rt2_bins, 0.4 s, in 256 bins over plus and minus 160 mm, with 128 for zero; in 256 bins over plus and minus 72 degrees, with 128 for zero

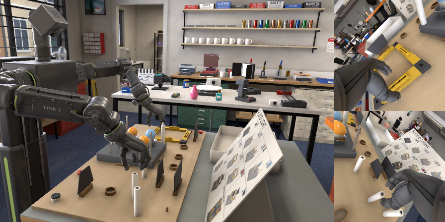R 608 -327 123, 0 0 -100, 86 51 0, 30, tips 13 18 104, 20 60 105, 5 60 105, -8 34 56, -18 33 50. L 498 254 58, 0 0 -100, -100 2 0, 50, tips 12 -8 104, 20 -70 105, 5 -70 105, -8 -34 56, -18 -32 50. Base. Camera 860 -964 476, -23 94 -26, 97 25 3

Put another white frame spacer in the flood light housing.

0 128 129 128 128 128 128 161 128 128 128 128 128 128 128 128 128 128 128 128 128 128 128 128 128 128 128 128 128 98 128 128 128 128 128 128 128 128 128 128 128 128 128 128 128 128 128 128
